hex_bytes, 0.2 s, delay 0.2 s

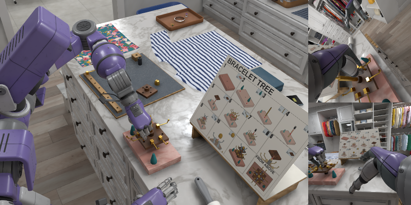R -6 863 612, 8 64 77, 88 -41 25, 96, tips 15 -12 123, 21 106 124, 4 106 125, -13 107 122. L -43 887 869, 20 97 13, -50 -1 86, 1, tips 15 -35 124, 16 -57 126, 6 -45 63, -10 -43 56. Base. Camera 1904, 0 64 77, 100 0 0

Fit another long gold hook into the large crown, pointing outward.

8008008008008008000008008008008008008008008008008008008007FC8028178498297F2FEA800800800800800800800800800800800800800800800
